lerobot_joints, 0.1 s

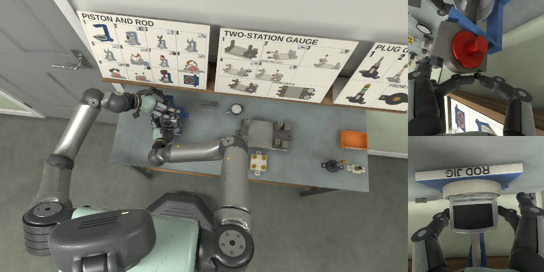R joints 64 5 -121 87 -5 -82 36, 561 60 56, 87 0 -50, 0 100 0, 77, tips 0 -52 145, 23 78 145, 0 43 145, -23 77 145. L joints 33 28 -25 103 -72 -29 -25, 599 54 220, 42 -61 -67, 79 61 -7, 7, tips 0 15 129, 23 -81 144, 0 -10 130, -23 -83 142. Torso joints 849. Base. Camera 156 -157 1307, 27 3 -96, 12 -99 0
{"right_j1.pos": 63.9, "right_j2.pos": 4.6, "right_j3.pos": -121.4, "right_j4.pos": 87.5, "right_j5.pos": -4.7, "right_j6.pos": -81.9, "right_j7.pos": 35.9, "right_grip.pos": 61, "right_thumb_x.pos": 0.0, "right_thumb_y.pos": -52.0, "right_thumb_z.pos": 144.8, "right_index_x.pos": 23.0, "right_index_y.pos": 77.8, "right_index_z.pos": 145.3, "right_middle_x.pos": 0.0, "right_middle_y.pos": 42.8, "right_middle_z.pos": 145.0, "right_ring_x.pos": -23.0, "right_ring_y.pos": 77.3, "right_ring_z.pos": 145.2, "left_j1.pos": 32.6, "left_j2.pos": 27.9, "left_j3.pos": -25.1, "left_j4.pos": 103.4, "left_j5.pos": -71.9, "left_j6.pos": -29.4, "left_j7.pos": -24.8, "left_grip.pos": 6, "left_thumb_x.pos": 0.0, "left_thumb_y.pos": 14.9, "left_thumb_z.pos": 128.7, "left_index_x.pos": 23.0, "left_index_y.pos": -80.6, "left_index_z.pos": 144.1, "left_middle_x.pos": 0.0, "left_middle_y.pos": -9.9, "left_middle_z.pos": 130.4, "left_ring_x.pos": -23.0, "left_ring_y.pos": -82.8, "left_ring_z.pos": 142.4, "t1.pos": 848.8, "forward.pos": 0.0, "left.pos": 0.0, "turn_left.pos": 0.0}

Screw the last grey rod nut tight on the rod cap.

{"right_j1.pos": 64.0, "right_j2.pos": 4.7, "right_j3.pos": -121.5, "right_j4.pos": 87.6, "right_j5.pos": -4.7, "right_j6.pos": -82.0, "right_j7.pos": 35.9, "right_grip.pos": 49, "right_thumb_x.pos": 0.0, "right_thumb_y.pos": -37.1, "right_thumb_z.pos": 143.9, "right_index_x.pos": 23.0, "right_index_y.pos": 78.4, "right_index_z.pos": 145.0, "right_middle_x.pos": 0.0, "right_middle_y.pos": 22.7, "right_middle_z.pos": 141.5, "right_ring_x.pos": -23.0, "right_ring_y.pos": 78.0, "right_ring_z.pos": 145.3, "left_j1.pos": 32.7, "left_j2.pos": 27.7, "left_j3.pos": -25.3, "left_j4.pos": 103.1, "left_j5.pos": -71.8, "left_j6.pos": -29.5, "left_j7.pos": -25.0, "left_grip.pos": 0, "left_thumb_x.pos": 0.0, "left_thumb_y.pos": 12.4, "left_thumb_z.pos": 127.2, "left_index_x.pos": 23.0, "left_index_y.pos": -80.5, "left_index_z.pos": 144.0, "left_middle_x.pos": 0.0, "left_middle_y.pos": -5.4, "left_middle_z.pos": 127.9, "left_ring_x.pos": -23.0, "left_ring_y.pos": -81.4, "left_ring_z.pos": 142.8, "t1.pos": 848.7, "forward.pos": 0.0, "left.pos": 0.0, "turn_left.pos": 0.0}
